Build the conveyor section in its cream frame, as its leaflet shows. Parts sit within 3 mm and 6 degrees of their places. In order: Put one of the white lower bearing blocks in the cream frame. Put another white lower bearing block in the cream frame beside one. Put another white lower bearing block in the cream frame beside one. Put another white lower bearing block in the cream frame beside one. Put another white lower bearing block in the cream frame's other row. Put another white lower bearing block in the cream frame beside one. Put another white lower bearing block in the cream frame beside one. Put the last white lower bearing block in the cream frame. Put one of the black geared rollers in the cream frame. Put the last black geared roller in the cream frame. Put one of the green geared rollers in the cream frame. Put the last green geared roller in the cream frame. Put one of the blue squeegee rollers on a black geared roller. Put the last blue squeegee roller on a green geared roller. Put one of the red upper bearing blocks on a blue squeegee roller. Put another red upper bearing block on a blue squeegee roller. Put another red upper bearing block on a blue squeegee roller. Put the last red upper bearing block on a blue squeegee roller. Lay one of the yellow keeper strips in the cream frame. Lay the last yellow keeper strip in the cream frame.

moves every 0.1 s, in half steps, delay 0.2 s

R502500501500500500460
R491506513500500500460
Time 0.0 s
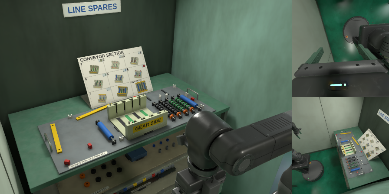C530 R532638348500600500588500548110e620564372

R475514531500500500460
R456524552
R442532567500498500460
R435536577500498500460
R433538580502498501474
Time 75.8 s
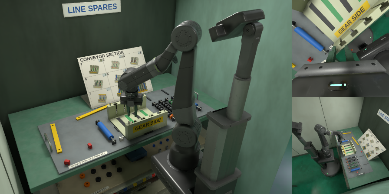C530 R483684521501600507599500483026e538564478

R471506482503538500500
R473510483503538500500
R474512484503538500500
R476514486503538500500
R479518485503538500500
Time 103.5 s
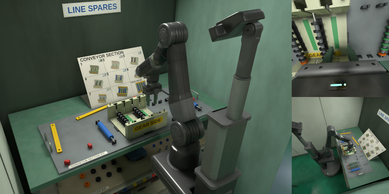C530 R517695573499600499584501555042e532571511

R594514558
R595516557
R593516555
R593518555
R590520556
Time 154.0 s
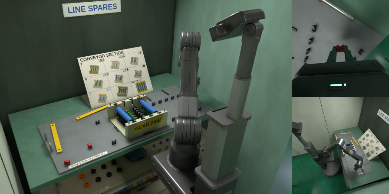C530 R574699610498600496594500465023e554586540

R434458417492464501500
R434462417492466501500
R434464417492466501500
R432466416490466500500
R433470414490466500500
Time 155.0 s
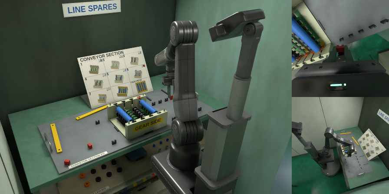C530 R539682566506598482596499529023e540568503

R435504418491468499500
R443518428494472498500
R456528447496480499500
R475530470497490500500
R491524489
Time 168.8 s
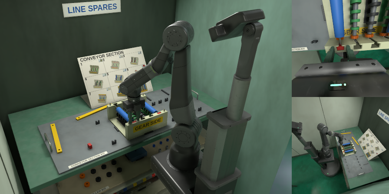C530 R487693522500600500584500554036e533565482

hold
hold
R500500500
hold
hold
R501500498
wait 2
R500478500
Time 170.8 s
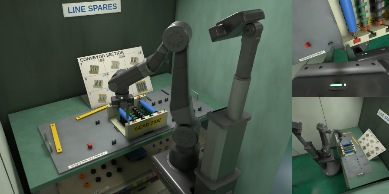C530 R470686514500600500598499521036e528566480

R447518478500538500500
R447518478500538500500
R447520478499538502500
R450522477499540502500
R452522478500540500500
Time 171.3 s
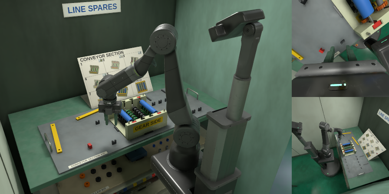C530 R455691508500600500599500486036e515569480

R450522477500538500500
R452526478499538502500
R454528478499538502500
R453528480500538503500
R455530481502536501500
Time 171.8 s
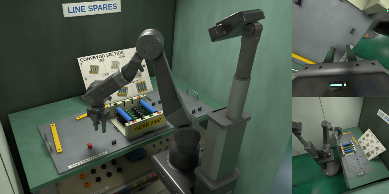C530 R441697502500600500587499451036e502574479

R462532481500534500500
R469532485499530502500
R478530490499520502500
R487526494500510500500
R497514498500504500500
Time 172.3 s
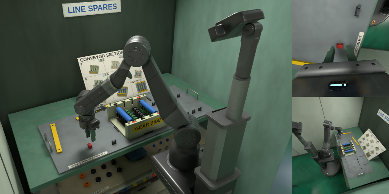C530 R430707497500600500568500426036e490581477

R500504500
hold
hold
R503512500
R504524501
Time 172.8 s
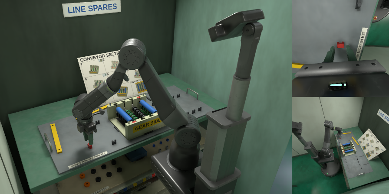C530 R429709497500600500566500425036e489582477

R504530501
R503526502
R502516501
hold
R503498500
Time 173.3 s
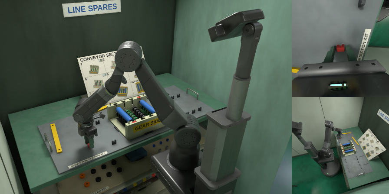C530 R429716497500600500566500425036e485585478

hold
hold
hold
R503498500500500500464
hold
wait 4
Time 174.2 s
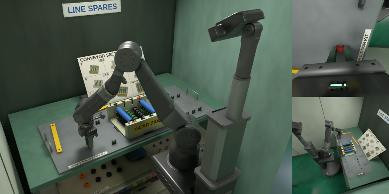C530 R430715497500600500566500425023e485585477

R503488507
R506472516499496502500
R510460527499490502500
R516458536498480503500
R518458544497470505500
R520458551495466504500
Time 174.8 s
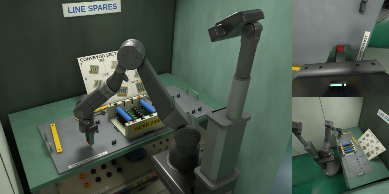C530 R431709501499600499570500429023e490581480

R520460555495466504500
R521462557496466502500
R521464557496464502500
R520466558493464503500
R522468559493464503500
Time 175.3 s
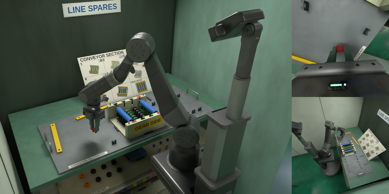C530 R436699515497600494589500454023e498577487

R525468559494464501500
R525468559494464501500
R525470559494466501500
R525472559494466501500
R526474560494464501500
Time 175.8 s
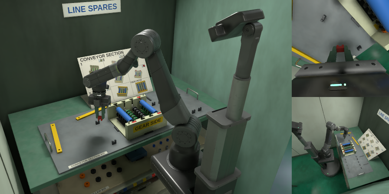C530 R442690533498599486599500488023e502576495

R525476562493464500500
R527478563494464498500
R527480563494464498500
R527482563494464498500
R527486566494466498500
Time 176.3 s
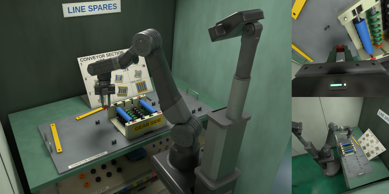C530 R448684548504598481598500518023e503579504

R529492564495466497500
R526502560497466498500
R523512550497470498500
R518520537497478498500
R510526521
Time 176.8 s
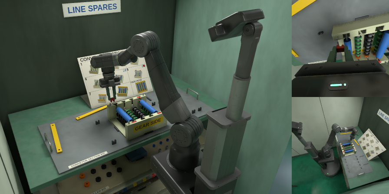C530 R454683565512597478588500548023e500584514

R506522509500496500500
R504510501
hold
hold
hold
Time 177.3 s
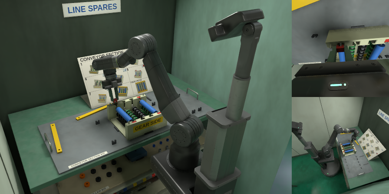C530 R456688569514596478584500555023e498587517

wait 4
R503508500
R503516500502500501500
R502514501505500503500
R499506502508500506500
R500502500516500511500
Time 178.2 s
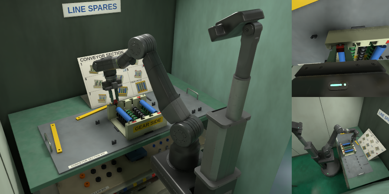C530 R456690569514597479584500555023e498587518

R501502498523500516500
R502502497527500517500
R504504498524500514500
R502508497513500509500
R502510497
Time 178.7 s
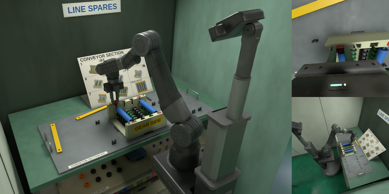C530 R456691569501600499584500555023e504580510

R501506498
hold
hold
R501498498500500500513
hold
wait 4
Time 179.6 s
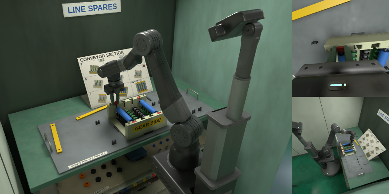C530 R456693569500600500584500555023e504580510

hold
hold
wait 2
R501478498500502500500
R500458500500504500500
R492456501502512501500
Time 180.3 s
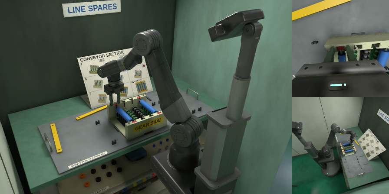C530 R456692569500600500584500554036e504580509

R482468505500522500500
R469484505500532500500
R460496509500536500500
R457506509500538500500
R460514509500540500500
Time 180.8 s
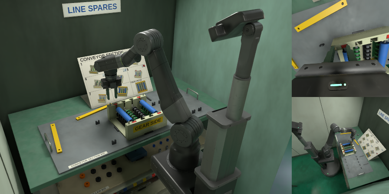C530 R450685570500600500594500535036e503581509

R461518507499540502500
R461520507500538503500
R463522508502538501500
R463524508500538500500
R463524508500538500500
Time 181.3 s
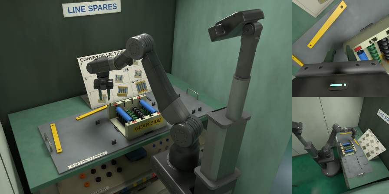C530 R438690573500600500600500499036e494587513

R463526508502538501500
R465526508502538501500
R465526508499538502500
R465526508499538502500
R465526508502538501500
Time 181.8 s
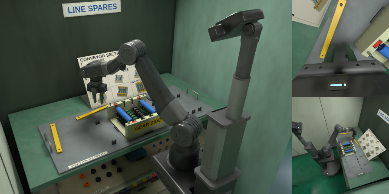C530 R428697575500600500593500464036e486595516

R467526509502538501500
R468528507500538500500
R471526507500536500500
R474522506502530501500
R479518505500520503500
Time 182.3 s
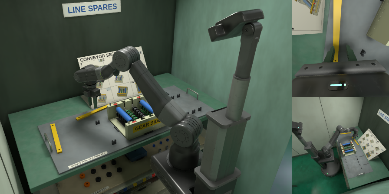C530 R418706577501600500573500432036e478604519

R483516503499510502500
hold
hold
R503496500
hold
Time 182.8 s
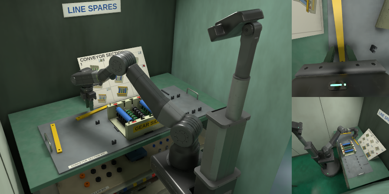C530 R415709578500600500568500427036e475609521

R503500500
R501510498
R502520497
R502530497
R504534498
R503532500
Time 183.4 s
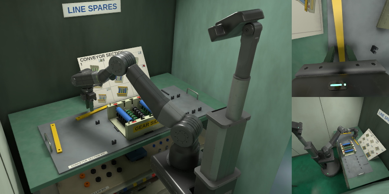C530 R415712578500600500568500427036e474610521

R503524500
R503512500
hold
hold
R503498500502500501464
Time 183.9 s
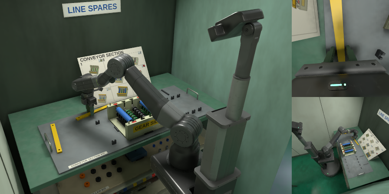C530 R415718578500600500568500427036e472613522

hold
R503498500500500500500
hold
hold
hold
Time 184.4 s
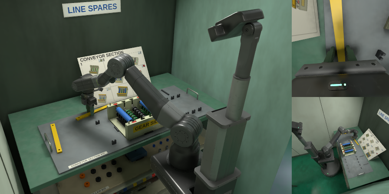C530 R415718578500600500568500427023e473613522

R504494498
R508472499
R518446498500502500500
R541424497500506500500
R564416496500508500500
R578418496500510500500
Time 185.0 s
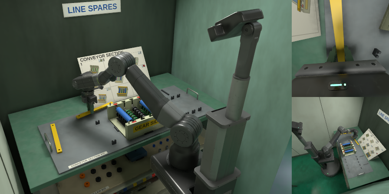C530 R417711578500600500567500426023e477606520

R586428496500510500500
R593438497498508499500
R598444496498508499500
R604452495500510500500
R604458495500508500500
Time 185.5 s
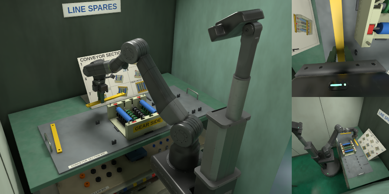C530 R439692577500600500561500421023e495588515

R599472494500508497500
R588488496500508497500
R560506498
R533516499
R514514498
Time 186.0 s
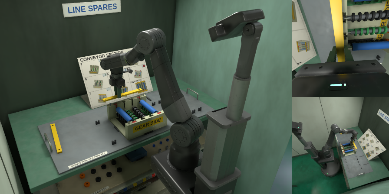C530 R465686576500600500555500416023e510578511

hold
hold
hold
R500502500
R500506500
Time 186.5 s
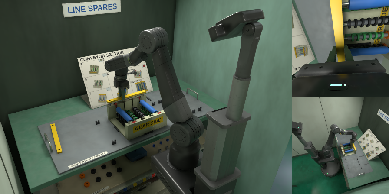C530 R466688576500600500555500416023e510578511

R501508498
R501508498
R501510498502500501500
R503512500
R501514498
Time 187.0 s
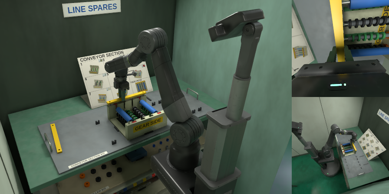C530 R466690576500600500555500416023e509579512

R501512498
R501508498
R501504498
hold
hold
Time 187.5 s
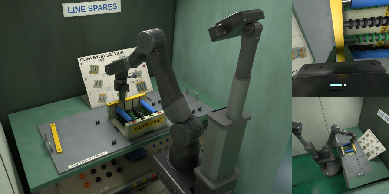C530 R466693576500600500555500416023e508580513

R501498498500500500513
hold
hold
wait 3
R500478497
R495458494500498500500
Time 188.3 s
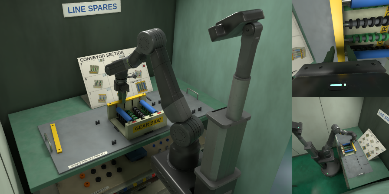C530 R466693576500600500555500416036e508580513

R478454480500492500500
R458464463500484500500
R441480449500474500500
R431492442500466500500
R429502441500464500500
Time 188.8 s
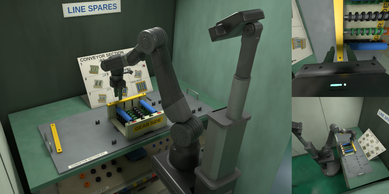C530 R458684569500600500564500423036e508577507

R429506441499464502500
R429510441499462502500
R429514441500462500500
R429516441500462500500
R431516442499462502500
